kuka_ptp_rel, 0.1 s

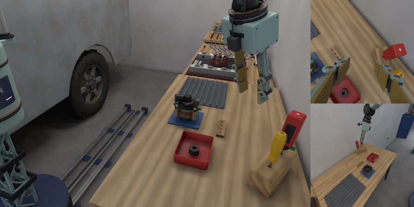R joints -4 55 73 22 38 -56, 1068 153 265, 25 25 -94, 70 -72 0, 70. Torso joints 333. Base. Camera 985 -552 568, -28 83 -49, 94 33 2

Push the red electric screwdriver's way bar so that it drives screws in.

PTP_REL {A1 1.59, A2 1.70, A3 -4.06, A4 2.45, A5 3.50, A6 -5.94}
